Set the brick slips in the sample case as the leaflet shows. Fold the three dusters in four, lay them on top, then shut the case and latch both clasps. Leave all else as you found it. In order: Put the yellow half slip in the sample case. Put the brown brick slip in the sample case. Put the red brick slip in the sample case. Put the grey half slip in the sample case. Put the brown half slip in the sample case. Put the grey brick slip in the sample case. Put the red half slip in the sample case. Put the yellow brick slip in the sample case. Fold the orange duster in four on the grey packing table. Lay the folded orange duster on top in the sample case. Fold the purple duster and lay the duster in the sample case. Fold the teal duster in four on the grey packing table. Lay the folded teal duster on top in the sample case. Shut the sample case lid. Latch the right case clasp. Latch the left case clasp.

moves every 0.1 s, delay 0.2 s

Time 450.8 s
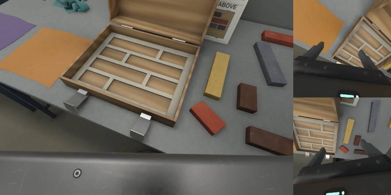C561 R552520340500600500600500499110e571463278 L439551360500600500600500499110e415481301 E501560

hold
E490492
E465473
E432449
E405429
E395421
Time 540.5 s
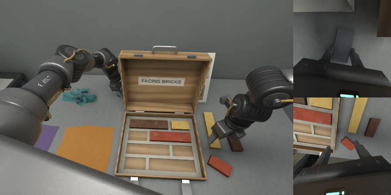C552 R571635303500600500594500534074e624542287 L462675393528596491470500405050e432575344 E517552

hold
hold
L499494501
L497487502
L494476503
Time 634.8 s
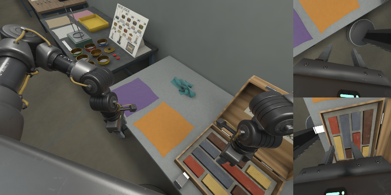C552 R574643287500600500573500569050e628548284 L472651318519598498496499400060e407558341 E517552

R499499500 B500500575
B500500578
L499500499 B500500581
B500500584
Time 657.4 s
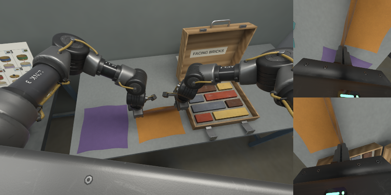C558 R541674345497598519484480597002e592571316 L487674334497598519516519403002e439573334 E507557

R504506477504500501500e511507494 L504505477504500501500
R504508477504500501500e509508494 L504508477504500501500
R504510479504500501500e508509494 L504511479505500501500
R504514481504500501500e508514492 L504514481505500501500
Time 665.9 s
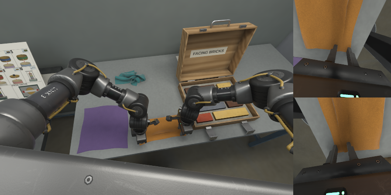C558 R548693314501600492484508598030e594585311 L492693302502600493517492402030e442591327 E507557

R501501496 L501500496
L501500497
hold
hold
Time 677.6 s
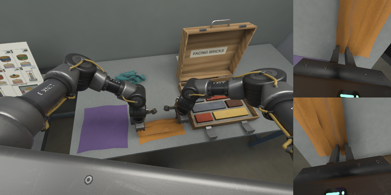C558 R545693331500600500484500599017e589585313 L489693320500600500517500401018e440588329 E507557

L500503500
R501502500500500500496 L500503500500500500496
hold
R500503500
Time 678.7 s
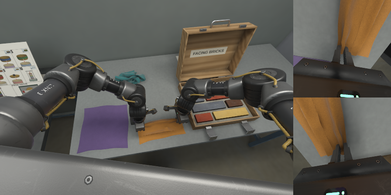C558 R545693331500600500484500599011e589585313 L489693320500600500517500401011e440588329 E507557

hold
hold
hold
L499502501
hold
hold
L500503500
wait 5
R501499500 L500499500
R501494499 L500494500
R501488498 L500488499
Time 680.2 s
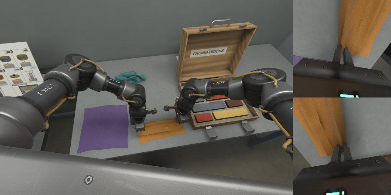C558 R545693331500600500484500599010e589585313 L489693320500600500517500401010e440588329 E507557

R500482498 L500482498
R500476497 L500476497
R500472497500499500500 L499472498
R500471499 L500471499500500501500
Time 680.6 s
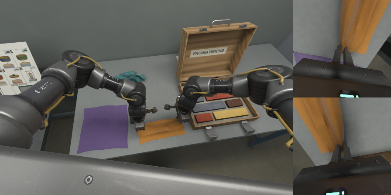C558 R546688330500600500484500599010e591583312 L489688319500600500517500401010e439585330 E507557

R500472500 L500471500e501478507
R500474500 L500474500e501479506
R500477500 L500477500
R500481499 L500481499
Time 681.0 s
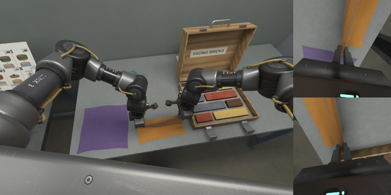C558 R546676330500600501483499599010e595576314 L489676319500600500517500401010e438578333 E507557

R500484500 L500484500
R500488500 L500488500
R500492500 L500492500
R500496500 L500496500
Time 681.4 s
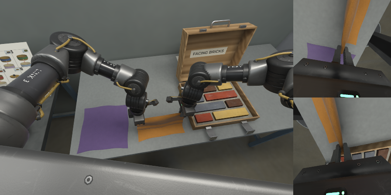C558 R546669330500600500483500599010e596570315 L489669319500600500517500401010e438572335 E507557

hold
R500500500
L500500500
hold
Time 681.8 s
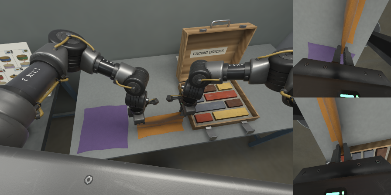C558 R546667330500600500483500599010e597569315 L489667319500600500517500401010e438570335 E507557

hold
R500500497 L500500498
R501500495 L501500495
R501501492 L501501492
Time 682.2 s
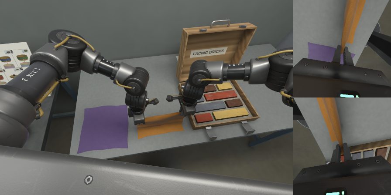C558 R546667330500600500483500599010e597569315 L489667319500600500517500401010e438570335 E507557

R502502489e504499499 L502501490
R502504487 L502502488
R503505486 L502504486
R503507485 L502506486
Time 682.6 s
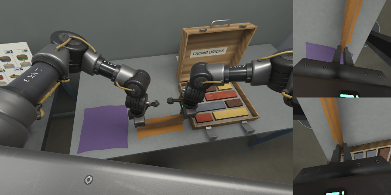C558 R546667326500600500483500599010e598569315 L490667316500600500517500401010e439571335 E507557

R502509485 L502507486
R502511487 L502509487
R502512489 L501511489
R501513493 L500513494
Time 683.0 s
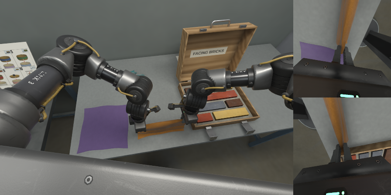C558 R547670321500600500483500599010e600571313 L490669311500600500517500401010e441574334 E507557

R500513499 L499513499
R499512506 L499512506
R498509511 L498510511e496501500
R497508514 L498508514
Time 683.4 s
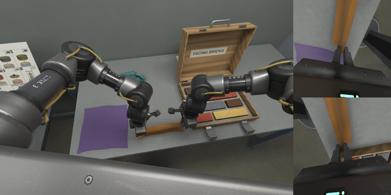C558 R548675318500600500483500599010e600575312 L491674308499600500517500401010e442578332 E507557

R497508514 L498508515
R498509513 L497510514
R498509512 L497511513
R498510512 L498511512
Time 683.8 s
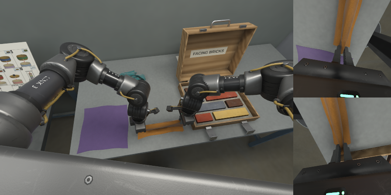C558 R547679323500600500483500599010e597577312 L490678313500600500517500401010e441579332 E507557

R498511512 L498511512
R498511511 L498511512
R498511510 L498512511
R498511510 L498512511
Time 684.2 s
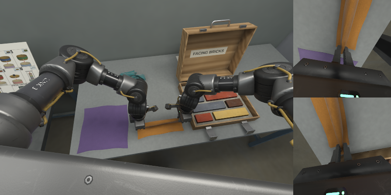C558 R546684329500600500483500599010e594580313 L489683319500600500517500401010e439581332 E507557

R499512510 L498512511
R499511509 L498511509
R499510507 L499511507
R499508506 L499509506
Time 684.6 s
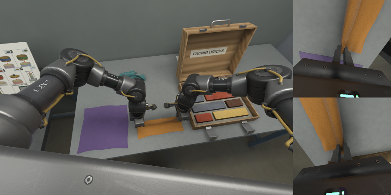C558 R545689333500600500483500599010e590583313 L488688323499600500517500401010e439584331 E507557

R499507504 L499507505
R500505503 L500505504
R500504502 L500504502
hold
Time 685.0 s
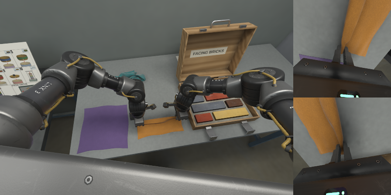C558 R545692335500600500483500599010e588585313 L488692326500600500517500401010e439586330 E507557

L500501500
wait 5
R500498502 L499498501
R499497505 L499497503
R499495508 L499495506
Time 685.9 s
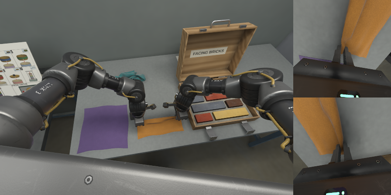C558 R545693336500600500483500599010e587586313 L488693326500600500517500401010e439587329 E507557

R498493509e495492504 L499493508
R498492510 L498492510
R498493511 L498493511
R498494512 L498495510
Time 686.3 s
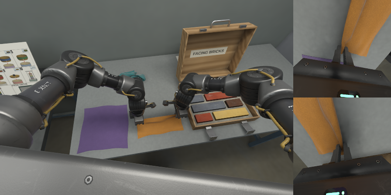C558 R544691338500600500483500599010e586584314 L487691328500600500517500401010e438585330 E507557

R498495512 L499495510
R498496512 L499496512e500492503
R498496512 L498496513
R498497512 L498497512
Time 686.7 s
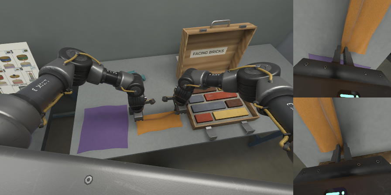C558 R543689343500600500483500599010e583582315 L487689333500600500517500401010e438583331 E507557

R498497513 L497497512
R498498513 L498498512
R498499513500500500532 L498499513500500500532
R498502512 L498501513
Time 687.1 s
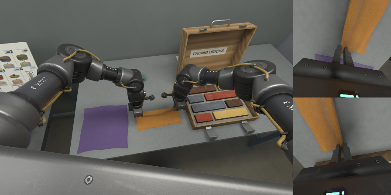C558 R542687348500600500483500599010e579581316 L486687338500600500517500401010e438580332 E507557

R498503511 L498503512
R498503507
hold
L500500500
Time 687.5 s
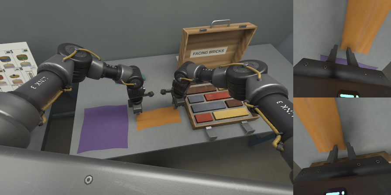C558 R542688353500600500483500599035e574582316 L485687343500600499517500401035e438580332 E507557

hold
hold
hold
hold
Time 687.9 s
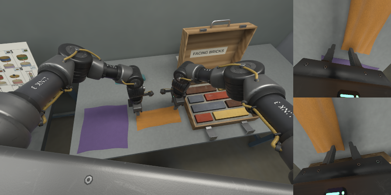C558 R541688354500600500483500599042e573582317 L485688344500600500517500401042e438580332 E507557

R501495497 L500496497
R501491494 L501491493
R502487489 L502486489
R503486484 L503485485
R504489476 L504489476
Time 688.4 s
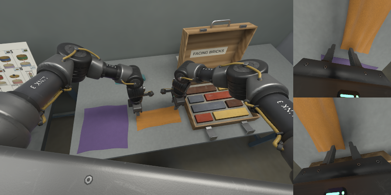C558 R542686353500600500483500599042e576581316 L485686342500600500517500401042e438579332 E507557

R504495469e525495496 L505496468e500500500
R505501464e524499494 L506501465500500500500e503503499
R505504464e521503493 L506504465
R504506467e517506493 L505506467
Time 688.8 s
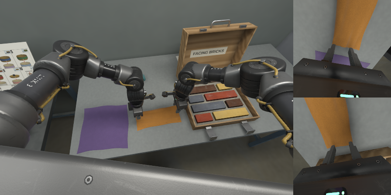C558 R543682344500600500483500599042e585578316 L487682333500600500517500401042e436578333 E507557

R503507472 L504507472
R503508478 L503507478
R502507483 L503507482
R502506487 L502506487
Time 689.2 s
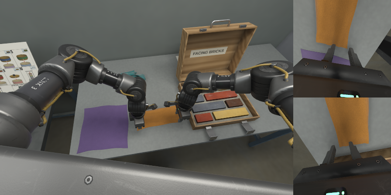C558 R545684332500600500483500599042e592580314 L488684322500600500517500401042e439581332 E507557

R501505490 L502505490
R501503495
hold
hold
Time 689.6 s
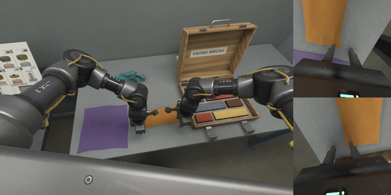C558 R546687325500600500483500599042e594582312 L490686314500600500517500401042e440585330 E507557

hold
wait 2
R500499503500500500503 L499500503500500500504
R499499506500500500511 L499500506500500500511
R498500511 L498500510
